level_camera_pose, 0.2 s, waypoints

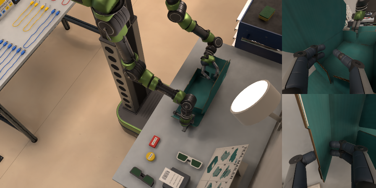R 70 1807 802, 16 97 17, 49 -23 84, 1, tips 0 -10 131, 12 9 133, -12 8 132. L 230 1746 1084, 13 14 -98, -97 23 -9, 20, tips 0 19 146, 12 -18 146, -12 -18 147. Base. Camera 1832, -10 86 49, 99 12 0
R517952450516597517549477584001t500500500i500500500m500500500 L558937521513514402403523491020t500500500i500500500m500500500 B500500500

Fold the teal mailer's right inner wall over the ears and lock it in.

R518952450516597517549477584000t500513489i500489492m500491493 L557937521512512401403523491020m500501500 B500501500
